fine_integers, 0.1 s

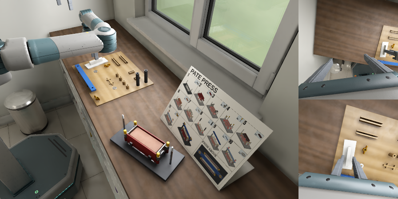R 612 -72 65, 0 0 -100, -19 -98 0, 33. L 676 258 291, 0 0 -100, 0 -100 0, 128. Base. Camera -72 -1119 795, 56 48 -68, 65 -76 0
61163,-7237,6511,31244,-3031,63,3298,67572,25822,29148,31411,17,-31,12800,0,0,0

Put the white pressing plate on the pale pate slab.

61255,-7324,4434,31244,-3021,58,3298,67579,25807,29144,31418,18,-16,12800,2,2,-1
